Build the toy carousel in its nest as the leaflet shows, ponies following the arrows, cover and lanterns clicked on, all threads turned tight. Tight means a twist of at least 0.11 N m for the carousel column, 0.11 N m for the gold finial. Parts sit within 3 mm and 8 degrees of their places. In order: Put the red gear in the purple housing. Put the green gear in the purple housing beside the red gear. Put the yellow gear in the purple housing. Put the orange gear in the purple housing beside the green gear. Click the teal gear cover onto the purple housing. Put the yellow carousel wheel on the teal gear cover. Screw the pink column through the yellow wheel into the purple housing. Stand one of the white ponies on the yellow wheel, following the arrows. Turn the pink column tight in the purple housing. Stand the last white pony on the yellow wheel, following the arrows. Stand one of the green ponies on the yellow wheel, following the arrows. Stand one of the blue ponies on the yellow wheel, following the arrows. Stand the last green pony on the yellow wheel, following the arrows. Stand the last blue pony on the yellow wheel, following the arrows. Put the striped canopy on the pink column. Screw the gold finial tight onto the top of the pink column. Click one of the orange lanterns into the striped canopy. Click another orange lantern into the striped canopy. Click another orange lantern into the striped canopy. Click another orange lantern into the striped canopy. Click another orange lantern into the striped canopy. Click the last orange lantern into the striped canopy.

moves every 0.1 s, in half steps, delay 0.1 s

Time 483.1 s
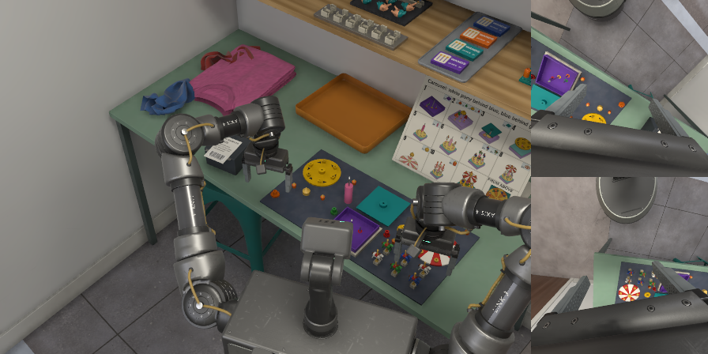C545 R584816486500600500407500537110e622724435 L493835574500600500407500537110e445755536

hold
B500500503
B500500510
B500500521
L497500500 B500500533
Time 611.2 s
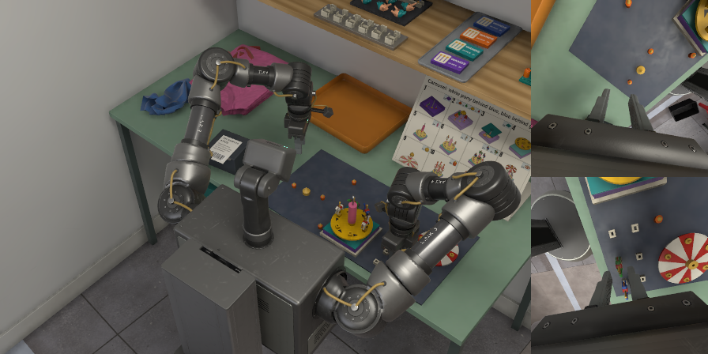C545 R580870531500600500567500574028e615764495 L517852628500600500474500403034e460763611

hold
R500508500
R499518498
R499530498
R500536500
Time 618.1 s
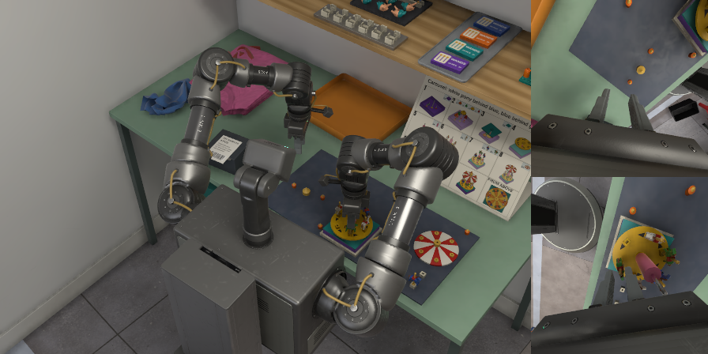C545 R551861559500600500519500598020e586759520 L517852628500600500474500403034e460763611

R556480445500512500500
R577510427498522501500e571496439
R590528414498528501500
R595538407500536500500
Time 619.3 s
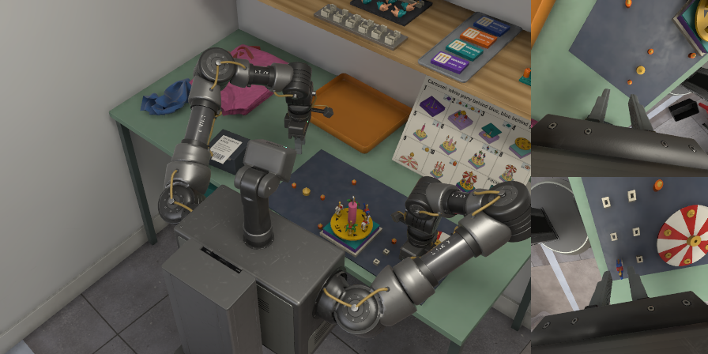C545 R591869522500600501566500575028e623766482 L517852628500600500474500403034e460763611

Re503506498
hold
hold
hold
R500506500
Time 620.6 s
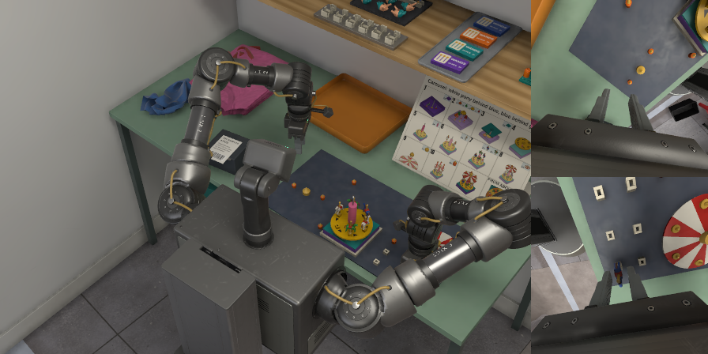C545 R591878521500600500568500574028e626774483 L517852628500600500474500403034e460763611

R500500500500500500479
hold
hold
hold
hold
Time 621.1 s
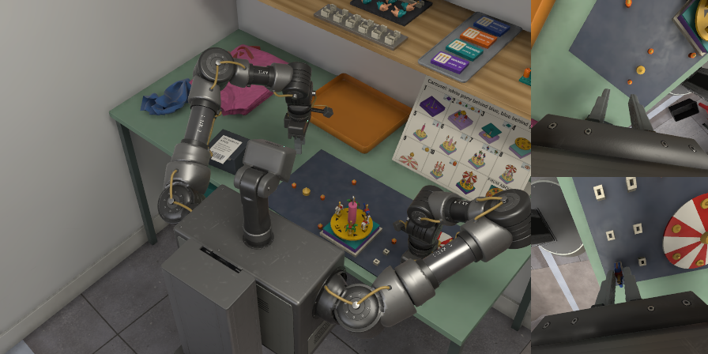C545 R591878521500600500567500574012e626774483 L517852628500600500474500403034e460763611

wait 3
R499488498
R497474500
R487452510
R474438525500502500500
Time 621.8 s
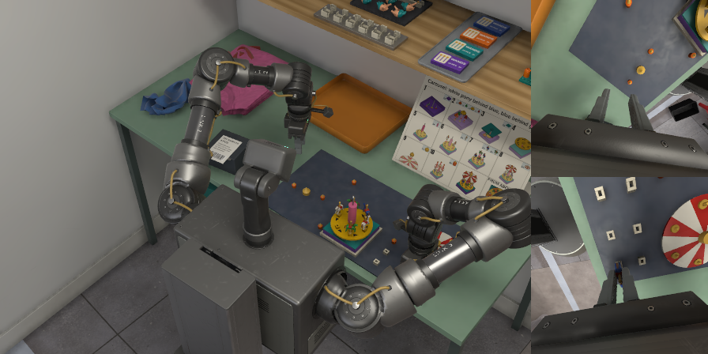C545 R591876521500600501568500574011e626773483 L517852628500600500474500403034e460763611

R450432550499510498500
R428436570497518500500e436446568
R412440582498530501500e425448579
R407442586500540500500
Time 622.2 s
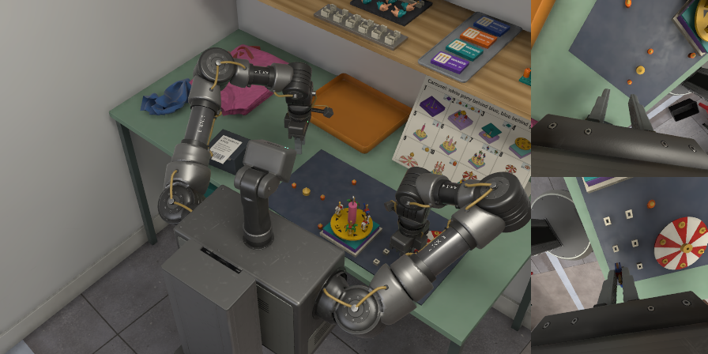C545 R583863529500600500572500570011e618763489 L517852628500600500474500403034e460763611

R406442587500548500500
R407444586500548500500
R408444587501540502500
R408450587503530500500
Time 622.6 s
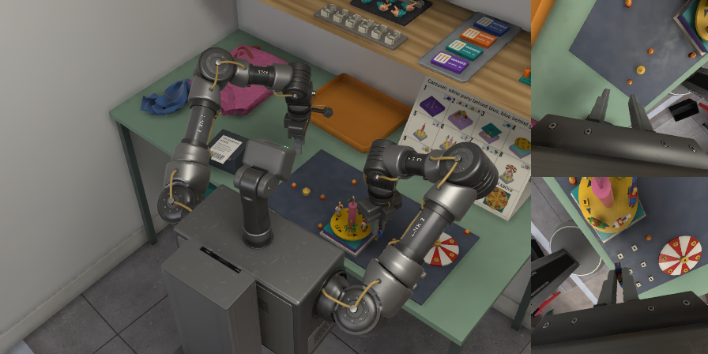C545 R565852546500600499589500546011e602756504 L517852628500600500474500403034e460763611

R413470581e410488560
R422498572500506500500e416504561
R440536557500502500500
R458566541
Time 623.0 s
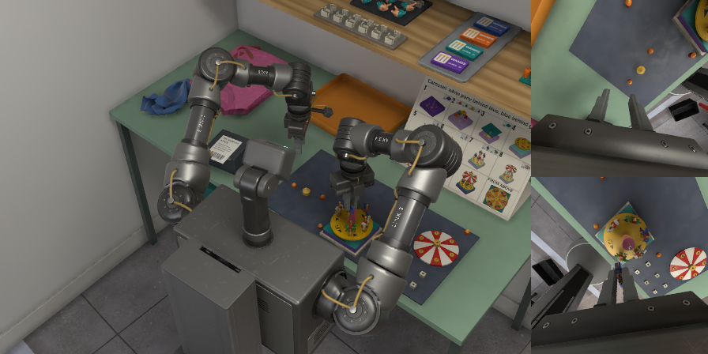C545 R548846562500600500594500533011e585753516 L517852628500600500474500403034e460763611

R479576522
R492570509
R498550501
R500532500
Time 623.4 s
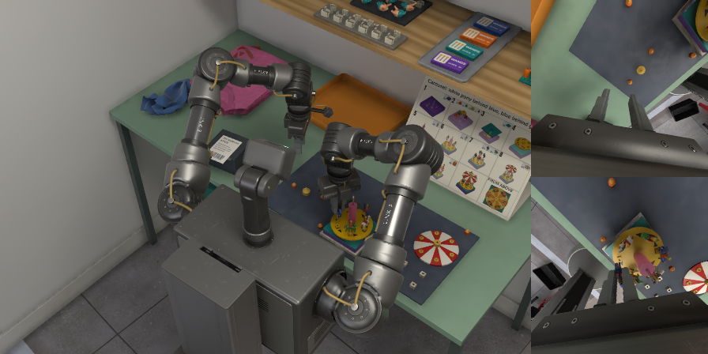C545 R542859568500600499595500533011e580763525 L517852628500600500474500403034e460763611

R500514500
hold
hold
hold
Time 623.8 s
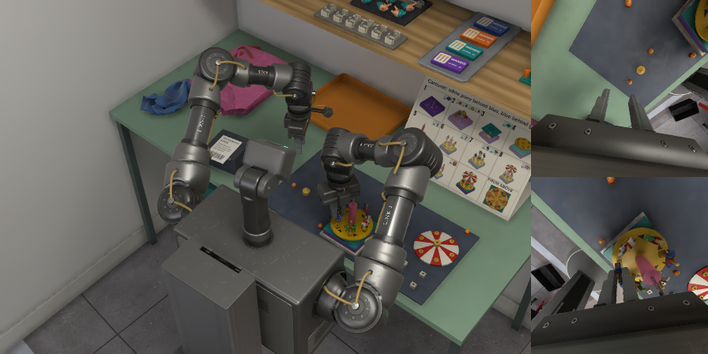C545 R542863568500600500594500533011e580766527 L517852628500600500474500403034e460763611

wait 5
R500508500
R500518500
R500522500
R500518500
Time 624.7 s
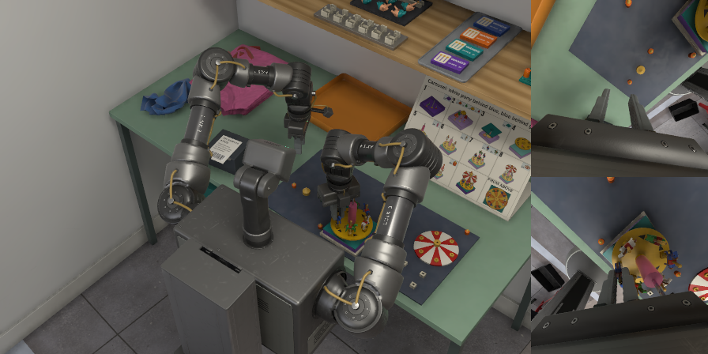C545 R542865568500600500594500533011e580767527 L517852628500600500474500403034e460763611

R500512500
hold
hold
hold
